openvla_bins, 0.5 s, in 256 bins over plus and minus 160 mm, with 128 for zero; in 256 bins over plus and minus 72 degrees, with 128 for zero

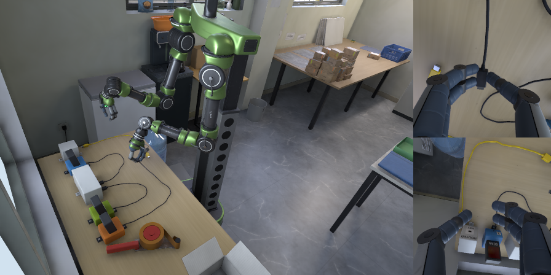R -569 -125 1511, -12 79 60, 82 43 -38, 31, tips 0 -24 145, 12 23 146, -12 23 146. L -397 125 1487, -13 78 62, -62 42 -66, 10, tips 0 14 144, 12 -14 147, -12 -14 146. Base. Camera 1906, 13 -79 -60

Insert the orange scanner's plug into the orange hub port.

128 128 128 128 128 128 62 128 128 128 128 128 128 128 128 128 76 150 89 139 77 88 0 128 128 128 128 128 128 128 128 128 128 128 128
